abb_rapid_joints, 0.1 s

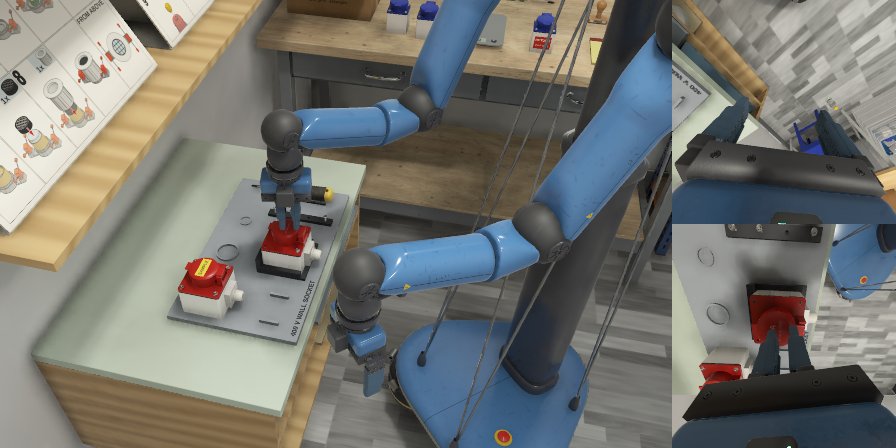R joints -4 16 92 0 -108 -58, 528 -182 133, 0 0 -100, -88 47 0, 17. L joints -5 22 81 0 -104 5, 568 173 123, 0 0 -100, 0 100 0, 94. Torso joints 845. Base. Camera 868 694 1025, -33 -64 -69, -89 46 -1
T_ROB_R: MoveAbsJ [-4.2,16.2,92.1,0.1,-108.4,-57.5], vmax, fine, tool0;
T_ROB_R: g_MoveTo 16.8;
T_ROB_L: MoveAbsJ [-5.1,22.4,81.2,-0.1,-103.6,5.1], vmax, fine, tool0;
T_ROB_L: g_MoveTo 94.0;
Set_torso [845.0];
Set_base [0.0,0.0,0.0];

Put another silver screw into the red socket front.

T_ROB_R: MoveAbsJ [2.0,15.0,93.5,0.0,-108.6,-56.8], vmax, fine, tool0;
T_ROB_L: MoveAbsJ [-5.1,22.4,81.2,-0.1,-103.6,5.0], vmax, fine, tool0;
Set_base [-0.1,0.0,0.0];
